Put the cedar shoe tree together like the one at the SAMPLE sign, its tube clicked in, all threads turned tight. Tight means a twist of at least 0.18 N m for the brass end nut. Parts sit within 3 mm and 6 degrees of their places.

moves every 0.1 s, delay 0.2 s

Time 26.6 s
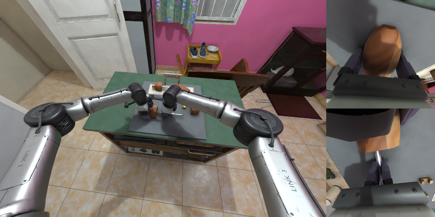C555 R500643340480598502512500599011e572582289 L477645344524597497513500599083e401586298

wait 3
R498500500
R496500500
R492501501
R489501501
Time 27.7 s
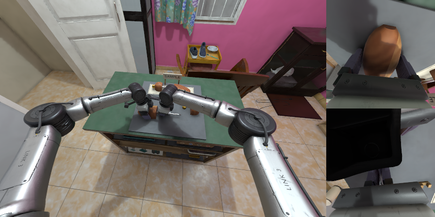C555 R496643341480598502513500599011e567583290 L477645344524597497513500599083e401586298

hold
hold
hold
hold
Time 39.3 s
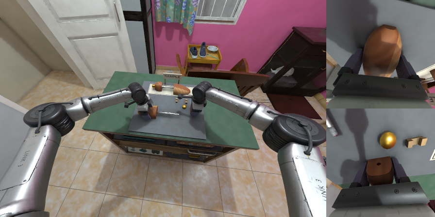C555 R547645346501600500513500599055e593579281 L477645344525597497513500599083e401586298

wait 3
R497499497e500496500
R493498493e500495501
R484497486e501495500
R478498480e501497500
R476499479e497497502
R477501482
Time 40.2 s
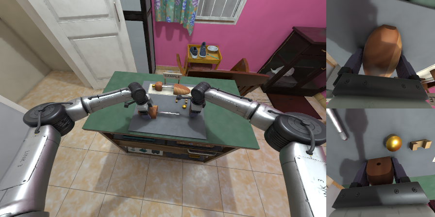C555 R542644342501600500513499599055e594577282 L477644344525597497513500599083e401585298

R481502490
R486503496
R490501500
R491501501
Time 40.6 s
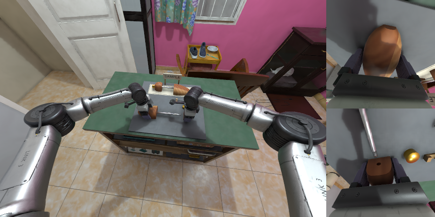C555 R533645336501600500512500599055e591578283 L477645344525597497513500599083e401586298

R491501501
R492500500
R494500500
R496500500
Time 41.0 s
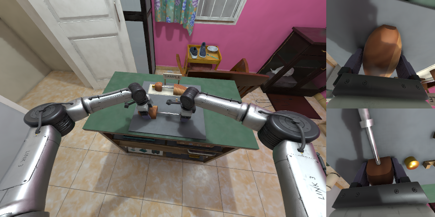C555 R530645336501600500513500599055e588579284 L477645344525597497513500599083e401586298

hold
hold
hold
hold
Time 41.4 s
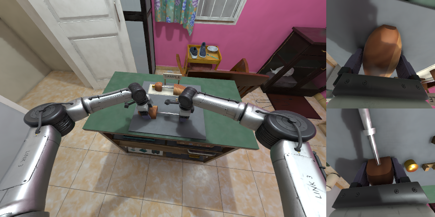C555 R528645336501600500513500599055e588579284 L477645344525597497513500599083e401586298

hold
R496500500
R492500501
R485500501
R481500502
R478500502
R479500502
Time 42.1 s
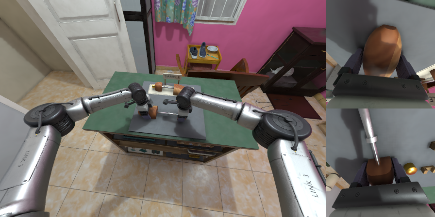C555 R524645337501600500513500599055e583579286 L477645344525597497513500599083e401586298

R482501501
R487501501
R492500501
R495501500500500500511
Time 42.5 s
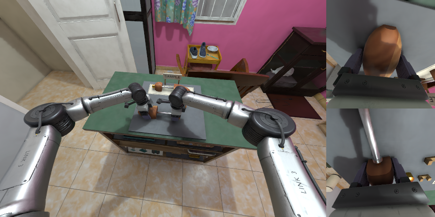C555 R516645338501600500513500599055e577580288 L477645344525597497513500599083e401586298

hold
hold
hold
hold
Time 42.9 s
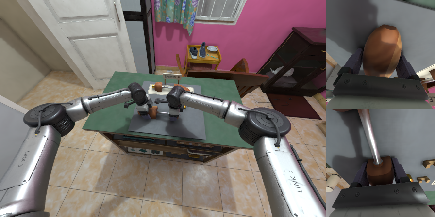C555 R515645338501600500513500599055e576580288 L477645344525597497513500599083e400586298

hold
hold
hold
hold
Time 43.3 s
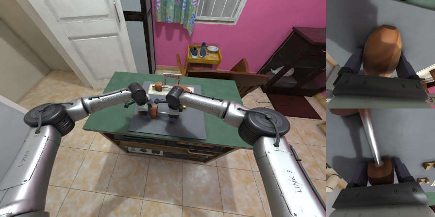C555 R514645338501600500513500599066e575581288 L477645344525597497513500599083e401586298

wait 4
R500495499e500493501
R500489499500499500500
R501480500500498500500
R503474502500497500478
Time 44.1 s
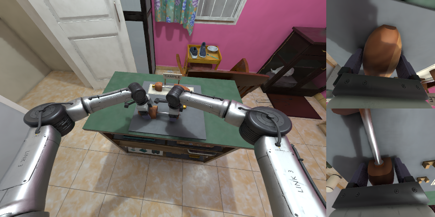C555 R514643338501600500512499599066e576578288 L477645344525597497513500599083e401586298

R507474506500491500500
R513478510499483500500
R519485516499475500500
R524492519500469500500
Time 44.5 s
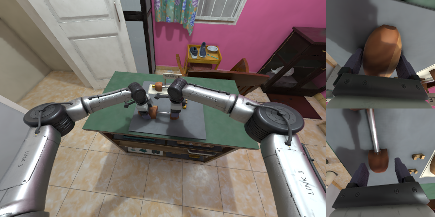C555 R517632341501600500498500600066e578573288 L477645344525597497513500599083e401586298

R526497521500466500500e505497498
R526499520500466500500
R522500518500471500500
R517502513500478500500
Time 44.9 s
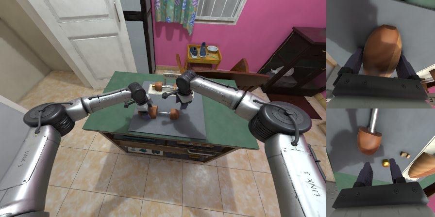C555 R528630350500600500451500587044e580572287 L477645344525597497513500599083e401586298

R510502508500486500500
R504502503500493500500
R501502500
hold
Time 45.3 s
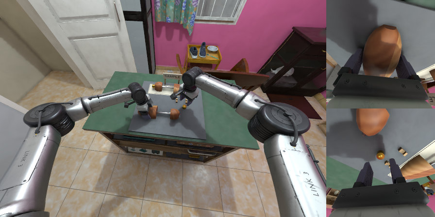C555 R533630354500600500432500574044e580573287 L477645344525597497513500599083e401586298

R500501500
hold
hold
hold
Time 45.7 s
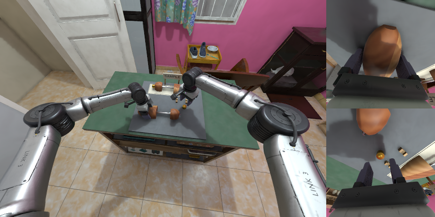C555 R533631354500600500432500574044e580573287 L477645344525597497513500599083e401586298

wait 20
R500505499
R500511499
R500518499
R500523499
R500524499
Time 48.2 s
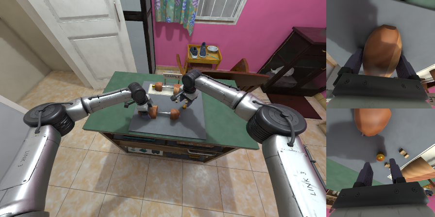C555 R533635354500600500432500574044e579576287 L477645344525597497513500599083e401586298

R500523499e497509500
R500517500
R500511500
R500506500
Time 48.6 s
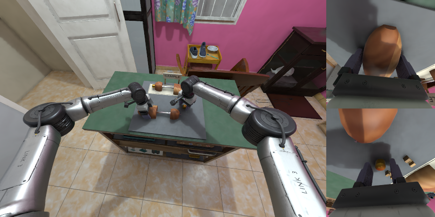C555 R533644354500600500432500574044e578580288 L477644344525597497513500599083e401585298

hold
R500500499
R500499499500500500460
R500500499500500500460
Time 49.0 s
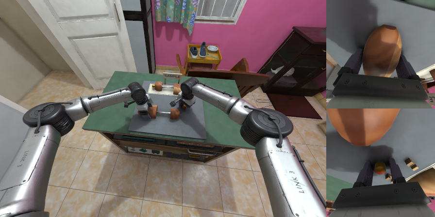C555 R533645354500600500432500574044e577581288 L477644344525597497513500599083e401585298

R500500499500500500460
hold
R501500500500500500464
hold
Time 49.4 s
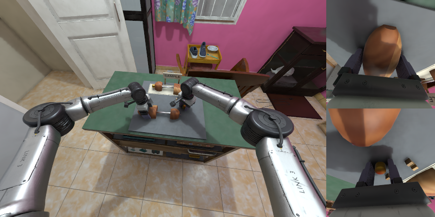C555 R533645353500600500432500574027e578581287 L477644344525597497513500599083e401585298

hold
hold
hold
hold
hold
hold
hold
hold
R500501499
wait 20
R500500499
R500496499501499500500
R500490499503498499500
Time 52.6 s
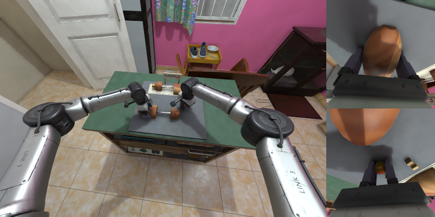C555 R533645353500600500432500574025e578581287 L477644344524597497513500599083e401585298

R500481500505497498500 L500501499
R500473500506496497500 L500499500
R498469495509493496500 L503499502500503501500
R496471489512490495500 L508499504500508500500
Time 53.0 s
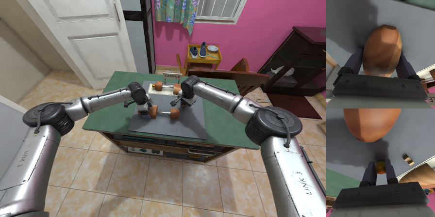C555 R533637353503600507429497570025e581576287 L477644344524597497513500599083e401585299

R492479480516488493500e521476492 L515499507500515500500
R489487470518486492500e521478491 L520500509500520500500
R486493463520484491500 L520500509500523500500
R484497459521483491500 L517500507500524500500
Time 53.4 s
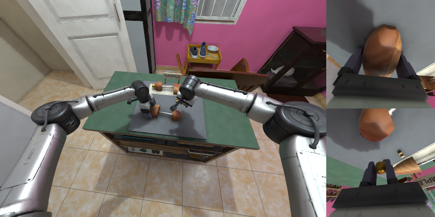C555 R530628345510595530417491555025e590567284 L483644347523597492533500594083e409586301

R482498458522483491500 L510499504501525500500
R482497458522483491500 L504500502501525500500
R481496457522483491500 L500500500500525500500
R481496457522483491500 L499500499500525500500e509496502
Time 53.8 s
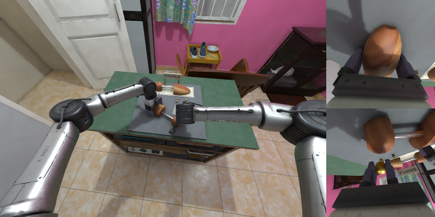C555 R523627327510578562405489529025e593563282 L488644349518597485565500576083e418587303

R481496457523483491500 L499499499500525500500
R481496458523483490500 L499499500500523500500
R482499461522484490500 L500500498500519500500
R484503465522484491500 L501500496500514500500
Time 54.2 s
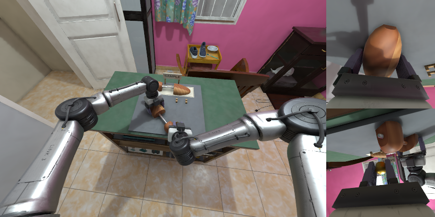C555 R514625308500552586400499501025e585564285 L487644349511597479588500548083e422586304

R487510472521484491500 L501500496500508500500
R490517480521484491500e477527506 L501500496500503500500e499500500
R493523486520485492500e490538501 L500502498500501500500e499500500
R496526489519486492500e500541497 L500504500
